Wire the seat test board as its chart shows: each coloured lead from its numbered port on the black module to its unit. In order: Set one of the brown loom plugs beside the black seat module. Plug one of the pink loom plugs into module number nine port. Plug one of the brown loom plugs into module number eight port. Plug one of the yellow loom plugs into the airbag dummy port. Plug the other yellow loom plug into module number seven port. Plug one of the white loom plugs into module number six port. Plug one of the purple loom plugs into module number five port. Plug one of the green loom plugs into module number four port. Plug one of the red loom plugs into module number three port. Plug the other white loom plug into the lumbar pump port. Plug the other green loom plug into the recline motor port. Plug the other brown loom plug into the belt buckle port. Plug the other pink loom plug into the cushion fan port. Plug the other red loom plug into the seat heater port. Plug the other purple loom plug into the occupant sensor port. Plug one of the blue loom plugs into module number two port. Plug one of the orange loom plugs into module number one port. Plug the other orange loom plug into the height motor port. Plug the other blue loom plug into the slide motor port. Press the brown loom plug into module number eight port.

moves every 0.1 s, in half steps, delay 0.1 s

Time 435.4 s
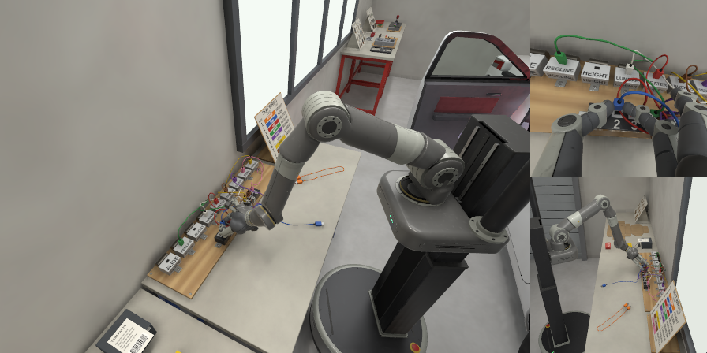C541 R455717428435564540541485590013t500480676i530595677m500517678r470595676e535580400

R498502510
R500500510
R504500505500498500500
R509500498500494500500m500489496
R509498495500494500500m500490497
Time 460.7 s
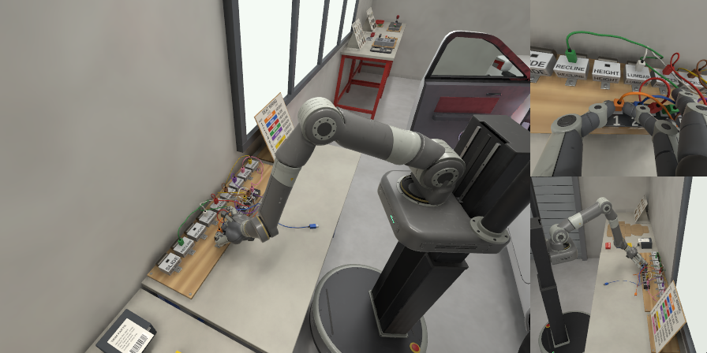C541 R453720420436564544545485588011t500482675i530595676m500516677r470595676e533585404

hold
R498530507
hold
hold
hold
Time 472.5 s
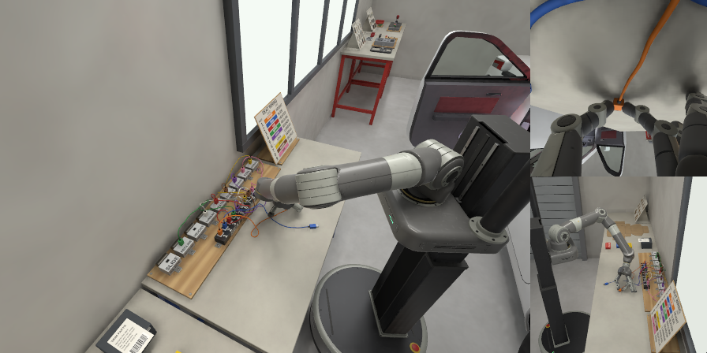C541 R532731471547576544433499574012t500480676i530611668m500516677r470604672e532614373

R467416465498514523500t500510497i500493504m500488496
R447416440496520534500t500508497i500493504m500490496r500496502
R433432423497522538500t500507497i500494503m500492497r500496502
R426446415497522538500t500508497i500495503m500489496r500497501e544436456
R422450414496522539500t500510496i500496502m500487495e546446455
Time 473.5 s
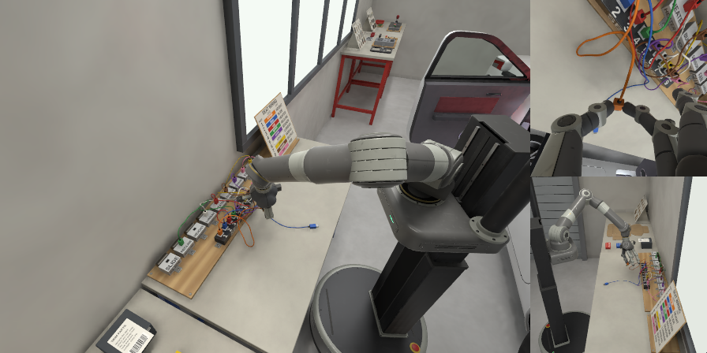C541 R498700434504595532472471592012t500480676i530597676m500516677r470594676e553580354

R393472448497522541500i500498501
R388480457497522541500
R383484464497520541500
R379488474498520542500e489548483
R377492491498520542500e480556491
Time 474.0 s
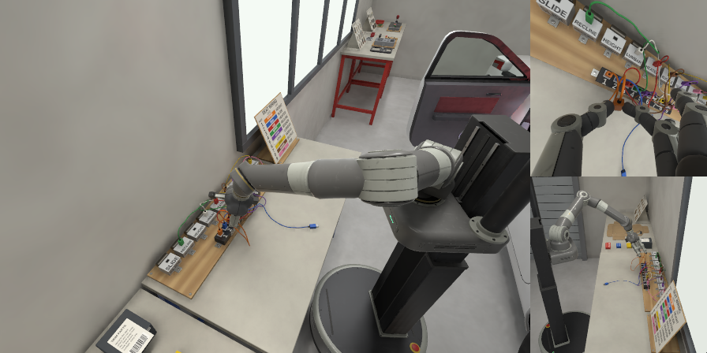C541 R464692419472591532508469595012t500480676i530594676m500516677r470594676e556584347

R377500507497520544500e468562502
R379506526498522545500e460568514
R387526535500522544500e458580521
R400554535500520544500e459596523
R426578529497516538500e469594522
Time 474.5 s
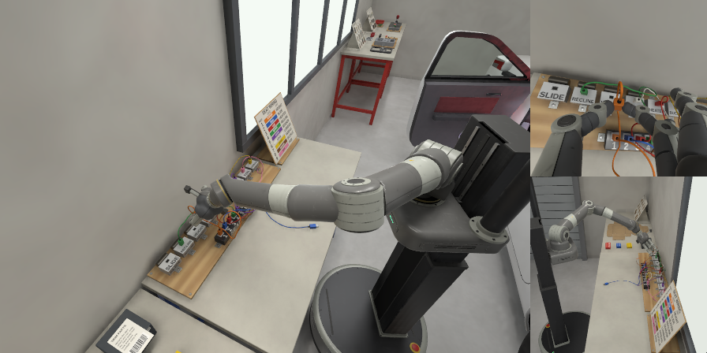C541 R430695423447575539539481590012t500480676i530594677m500516677r470594676e547604348

R461588519499512527500e478584518
R483578511501506517500
R492554506
R498534507
R500514503t500512495m500485494
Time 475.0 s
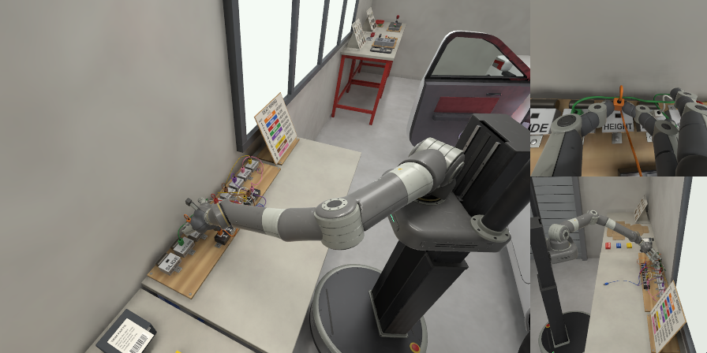C541 R421713426438565543548489587012t500480676i530594677m500516677r470594676e542624352

R500504500t500508497m500491497r500499500
Rt500506498m500493498
hold
Rr500501500
hold
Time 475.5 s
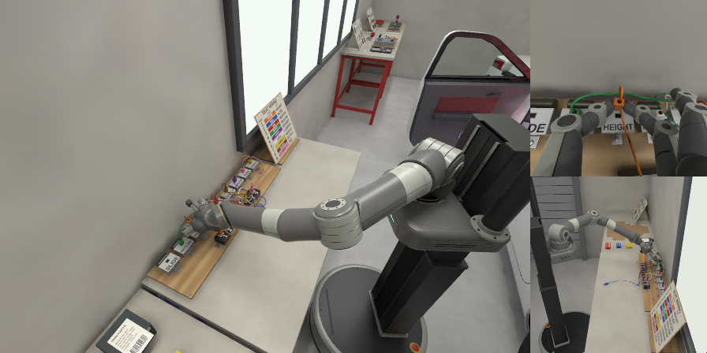C541 R421714427438565543548489587013t500480676i530594677m500517678r470593676e542625353

hold
hold
hold
R504506499501498502500
R509512495504494502500
R512514496507494502500
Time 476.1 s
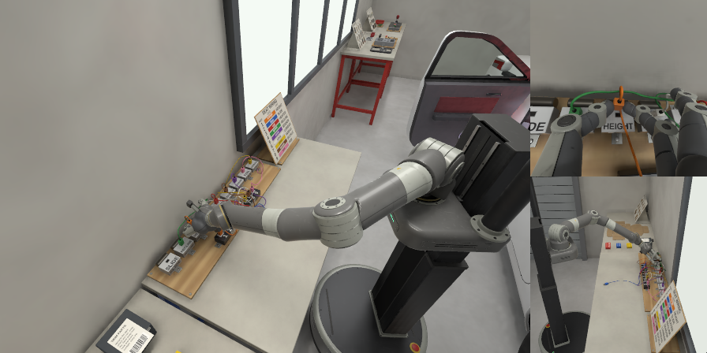C541 R422714426437565543547489587013t500480676i530594677m500517678r470594676e541624353

R510514497507496502500e507516489
R506514498503496500500e508518491
R504512502500498500500m500491497e502510499
R503508507e500514500
R505504509m500490496
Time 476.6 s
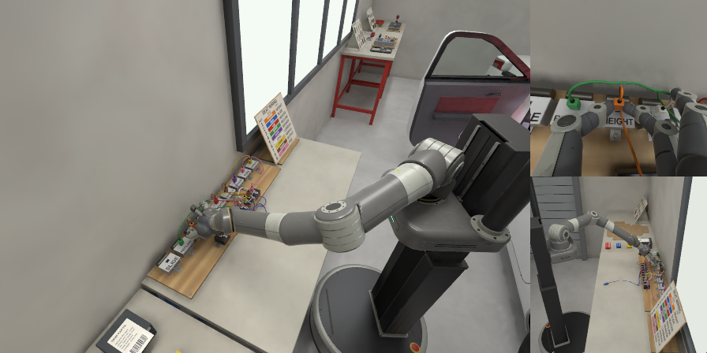C541 R424718426435562543544486589013t500480676i530594677m500517678r470594676e542626351

R507500512500502500500m500491497
R508500517500504500500
R508500519
R507500518
hold
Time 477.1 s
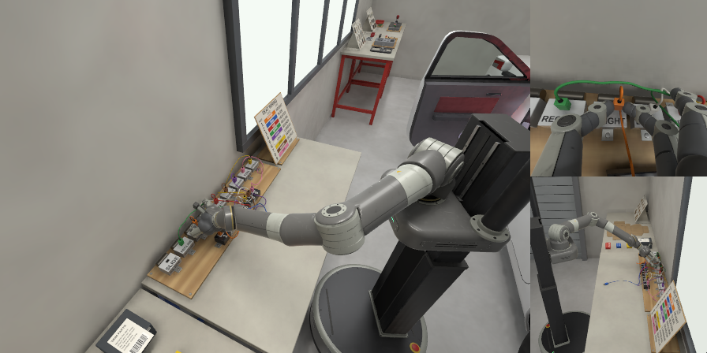C541 R426719430435563544545486588013t500480676i530594677m500517678r470594676e543628351

hold
R497500493500498500500
R495498484500496500500
R493498482500496500500
R494498487500496500500t500507498m500489496
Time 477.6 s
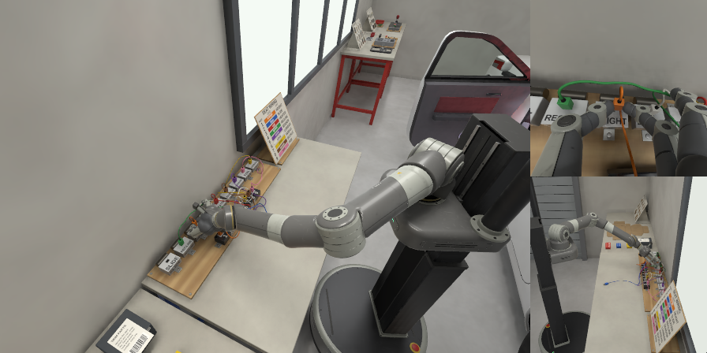C541 R425718429435563543544486589013t500480676i530594677m500517678r470594676e543630350

Rt500506498m500491497
hold
hold
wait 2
R500502500498498501500
R500504500498496501500
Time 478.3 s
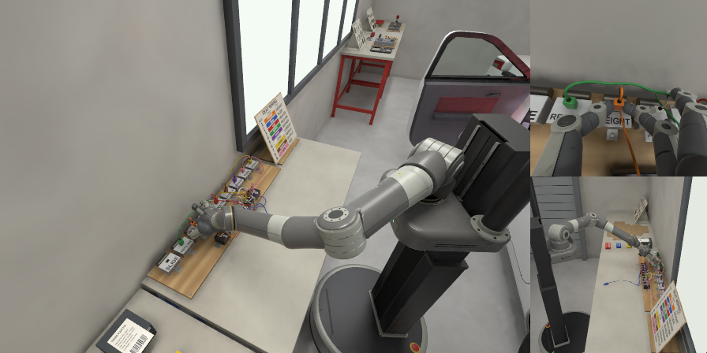C541 R425718427434563541542486589013t500480676i530594677m500517678r470594676e544630350

R500506500501496502500
R500508500501496502500t500508497m500489496
R498508501t500509497m500487495
R500508500t500510496m500485494
R500508500t500511496m500483493
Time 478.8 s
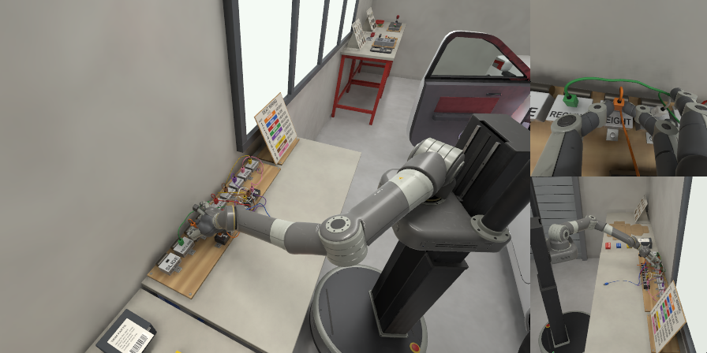C541 R424719427432562539539486591013t500480676i530594677m500516678r470594676e546636349

Rt500513495m500481492
Rm500480492
hold
hold
R498500501
R498496501
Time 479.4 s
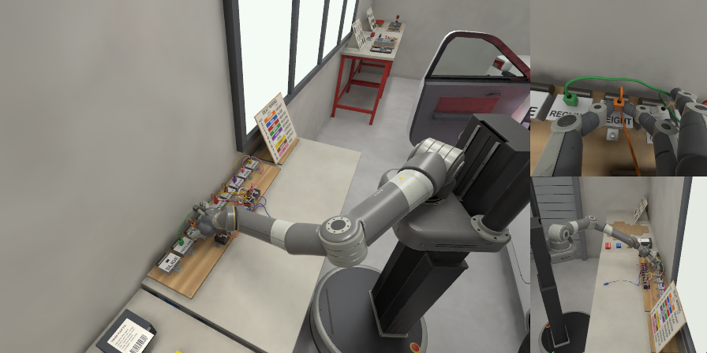C541 R425720427432562539539486591012t500481676i530594677m500516677r470594676e546637349

R498494501500504500500
R500492500
R500494500t500509497m500486495
R500498500498502501500t500506498m500492497r500499500
hold
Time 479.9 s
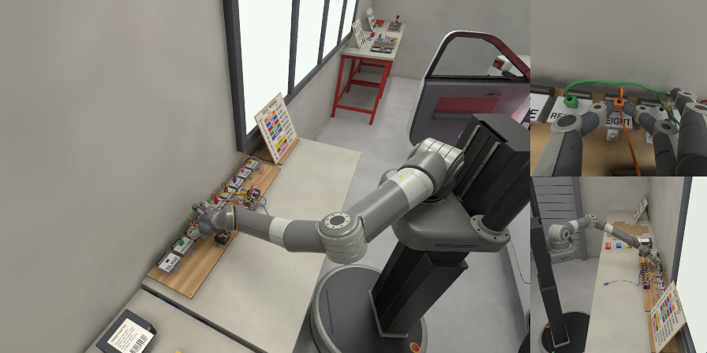C541 R424718427433562540541486590013t500480676i530594677m500516678r470594676e545634349

Rm500491497r500501500
Rr500501500
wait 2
R503500503499500498500
R505502509496500498500
R505502516497502500500
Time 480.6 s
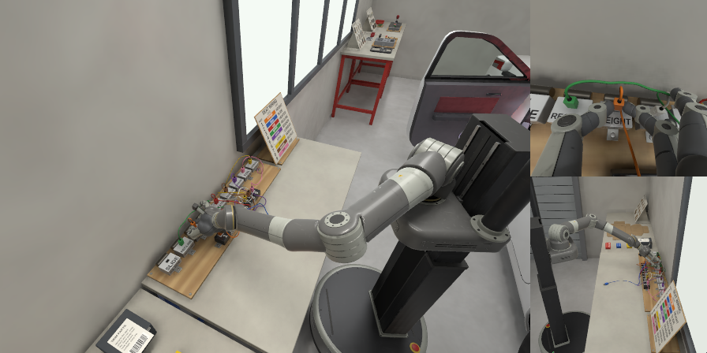C541 R425718427433563540541487590013t500480676i530594677m500517678r470594676e545633349

R508502519500504500500
R512502521
R512502524
R508500519m500490497
R505500516t500508497m500488495
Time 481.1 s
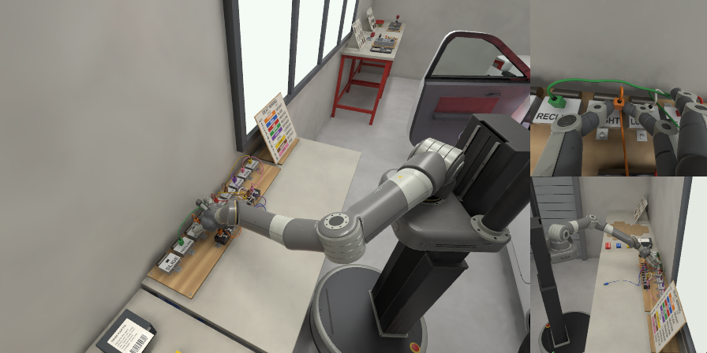C541 R427719433434563540543488590013t500480676i530594677m500517678r470594677e545635350

R503502510t500507497m500490496
R502502506t500506498m500491497
R500500500
R497500497t500508497m500489496
R494500487t500506498m500491497
